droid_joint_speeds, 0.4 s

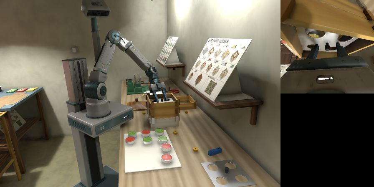R joints -107 32 -44 121 -24 36 109, 317 355 165, 54 -21 -81, 36 93 0, 59. Torso joints 519. Base. Camera 1078 -683 615, -65 70 -29, 74 67 -6

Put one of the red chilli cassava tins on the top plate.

[-0.04, -0.15, -0.05, -0.03, -0.04, 0.15, -0.06, 0.46, 0.000, 0.000, 0.000, 0.000]
